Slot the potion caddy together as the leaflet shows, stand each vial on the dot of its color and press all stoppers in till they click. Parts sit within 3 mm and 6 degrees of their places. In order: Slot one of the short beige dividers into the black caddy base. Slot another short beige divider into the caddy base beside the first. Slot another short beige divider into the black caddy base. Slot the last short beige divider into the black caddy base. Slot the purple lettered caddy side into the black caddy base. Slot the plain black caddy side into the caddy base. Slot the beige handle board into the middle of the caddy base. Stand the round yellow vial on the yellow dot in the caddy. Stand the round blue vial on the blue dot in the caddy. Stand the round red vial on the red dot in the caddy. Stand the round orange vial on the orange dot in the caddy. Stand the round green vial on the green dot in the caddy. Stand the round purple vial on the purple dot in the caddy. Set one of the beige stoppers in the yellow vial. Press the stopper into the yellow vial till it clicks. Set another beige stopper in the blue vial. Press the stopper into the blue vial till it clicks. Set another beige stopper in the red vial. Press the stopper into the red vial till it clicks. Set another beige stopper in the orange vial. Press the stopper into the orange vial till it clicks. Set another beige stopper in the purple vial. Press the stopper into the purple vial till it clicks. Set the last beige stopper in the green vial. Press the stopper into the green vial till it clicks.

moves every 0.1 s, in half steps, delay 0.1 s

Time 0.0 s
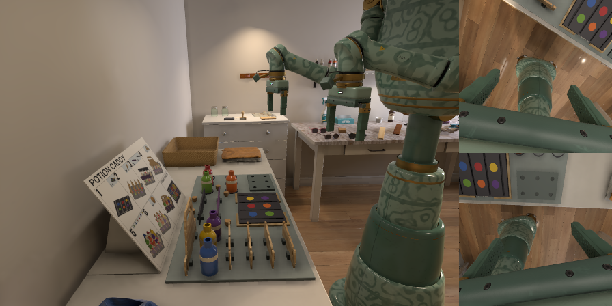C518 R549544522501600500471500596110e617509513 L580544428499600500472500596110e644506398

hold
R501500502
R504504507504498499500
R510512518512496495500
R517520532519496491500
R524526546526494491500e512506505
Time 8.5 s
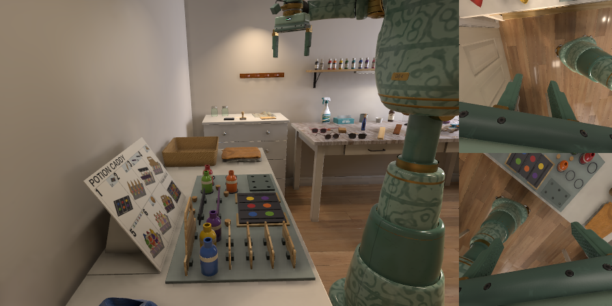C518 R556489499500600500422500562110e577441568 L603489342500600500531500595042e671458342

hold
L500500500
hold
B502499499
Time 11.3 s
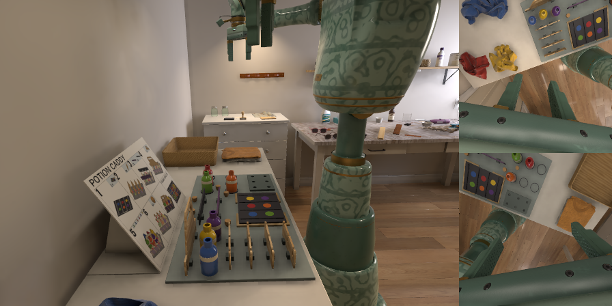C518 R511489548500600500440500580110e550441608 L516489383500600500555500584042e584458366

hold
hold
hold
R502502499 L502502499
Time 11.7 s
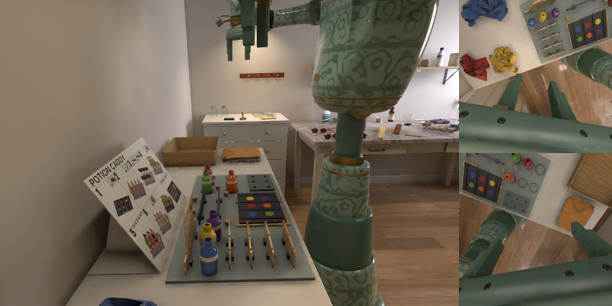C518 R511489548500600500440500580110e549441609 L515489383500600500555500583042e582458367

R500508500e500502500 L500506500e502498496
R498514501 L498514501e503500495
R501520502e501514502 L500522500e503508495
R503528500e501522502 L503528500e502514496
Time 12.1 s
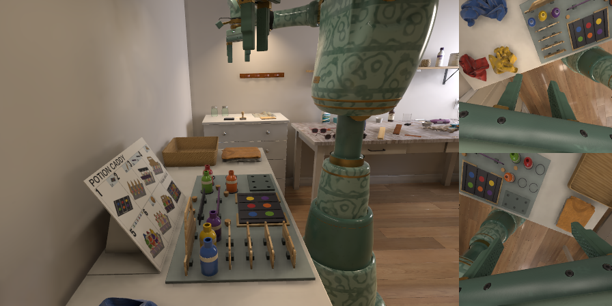C518 R510491548500600500440500580110e549442609 L515492383500600500555500583042e582458366

R503536500e500530500 L503536500e505526496
R500542500e500534500 L500540500e503530497
R500550500e500538500 L500550500e503534497
R500548500e498538501 L500546500e503532497
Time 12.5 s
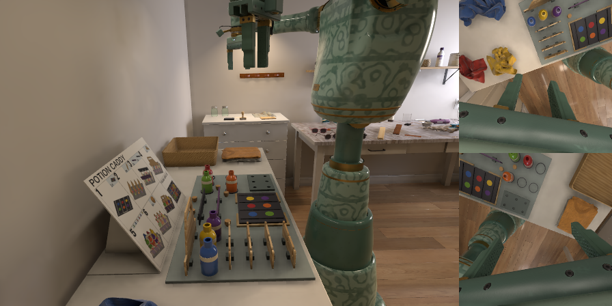C518 R511500548500600500440500580110e549447609 L515500383500600500555500583042e583463365

R501538502e498534501 L501538502e500532497
R501538502e498536501 L500538500e500534497
R501544502e498542501 L501544502e500540497
R500546500e497544500 L500546500e500542497
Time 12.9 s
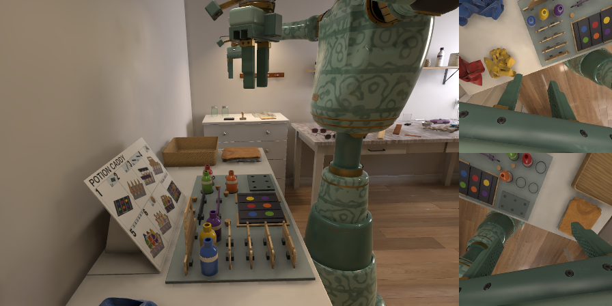C518 R511510548500600500440500580110e549455610 L515510383500600500555500583042e583470365

R500544500e497542500 L500544500e500542497
R500548500e497544500 L500548500e500542497
R500546500e497544500 L501546502e500542497
R500546500e497546500 L503546500e500544497
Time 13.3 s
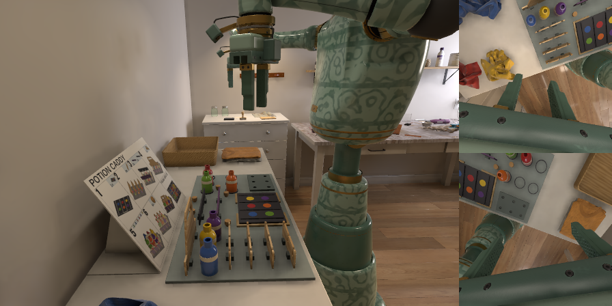C518 R510520548500600500440500580110e549465610 L515520383500600500555500583042e584479364

R502546499e497544503 L502544499e500544497
R502548499e497544503 L500548500e499544498
R500542500e497542503 L500544500e499540498
R501540502e497540503 L500540500e499538498
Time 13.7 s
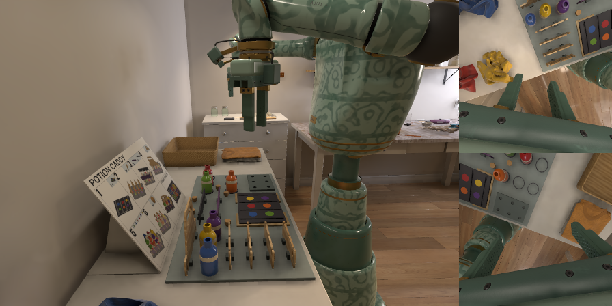C518 R510530548500600500440500580110e548474610 L515530383500600500555500583042e584488364

R501540502e497540503 L501540502e499538498
R501540502e496538501 L501540502e499536498
R500536500e496536501 L502536499e499534498
R500532500e496532501 L502532499e499532498
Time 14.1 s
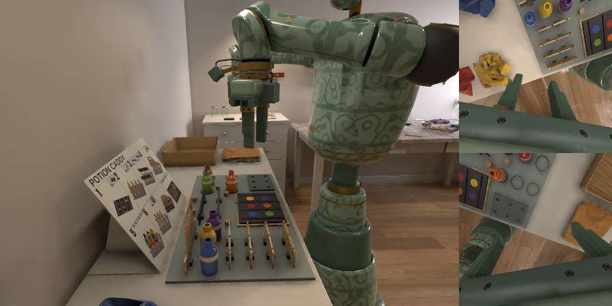C518 R510538548500600500440500580110e547482611 L515538383500600500555500583042e584496363

R500534500e496532501 L500534500e499530498
R503534500e496532501 L500534500e497530497
R503538500e494538502 L500538500e497536497
R500544500e494544502 L501542502e497542497
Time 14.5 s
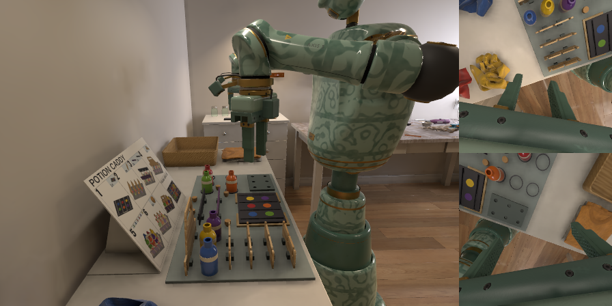C518 R510545548500600500440500580110e547489611 L515545383500600500555500583042e584503363

R500544500e494544502 L501544502e497544497
R500544500e494544502 L500544500e497542497
R501544502e494544502 L502544499e497542497
R500544500e493544504 L502544499e497542497
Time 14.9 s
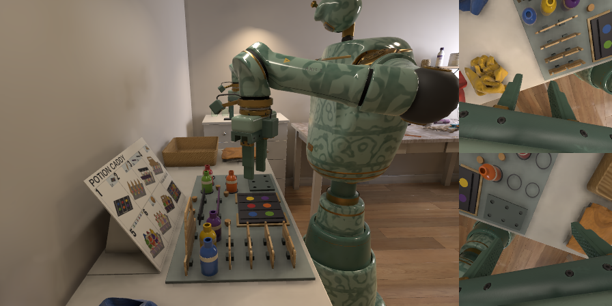C518 R510555548500600500440500580110e545499612 L515555383500600500555500583042e583512362

R500546500e493544504 L501546502e497542497
R502548499e493546504 L501546502e497542497
R503544500e493542504 L500544500e497540497
R501544502e493542504 L500544500e497540497
